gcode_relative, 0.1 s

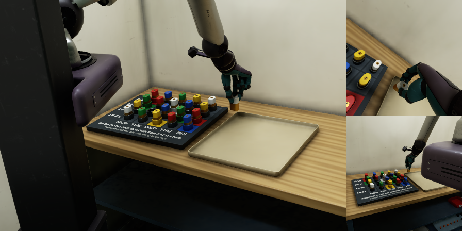R 551 -317 88, 0 0 -100, 90 -43 0, 15, tips 15 33 124, 23 62 125, 7 62 125, -9 40 60, -21 40 54. Camera -842 -457 629, 90 22 -39, 20 -98 -9

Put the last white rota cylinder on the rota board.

G91 G1 X0.7 Y10.1 Z5.9 A-0.1 B-0.3 C3.7 S0.3
M100 (index) 0.1 0.9 0.0
M100 (ring) 0.0 0.9 -1.4
M100 (little) -0.3 0.8 -1.1
